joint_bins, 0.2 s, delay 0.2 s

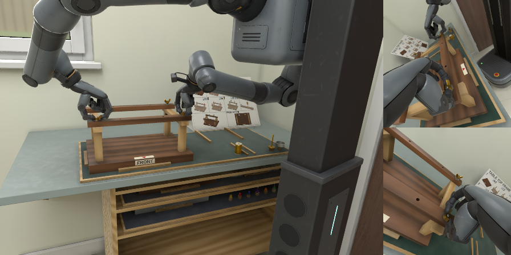R joints 16 1 -75 101 -25 -106 89, 366 112 185, 4 -1 -100, 95 -29 4, 2, tips 11 32 108, 25 57 109, 6 45 63, -14 43 56. L joints 31 85 -66 75 -40 69 60, 443 402 185, -1 -4 -100, 6 100 -4, 3, tips 20 -32 107, 25 -59 109, 6 -45 63, -14 -43 57. Torso joints 819. Base. Camera -419 670 432, 76 -58 -29, -60 -80 4

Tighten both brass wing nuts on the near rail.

129 128 127 127 126 128 129 0 128 128 128 128 128 128 128 128 128 128 128 128 128 128 128 128 128 128 128 1 128 128 128 128 128 128 128 128 128 128 128 128 128 128 128 128
